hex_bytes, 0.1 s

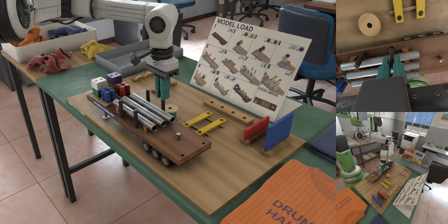R -24 455 870, 0 100 0, 65 0 -76, 11. Base. Camera 606, -1 51 86, 100 2 0

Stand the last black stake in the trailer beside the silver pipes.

8017FE82C800800800FFF800800800
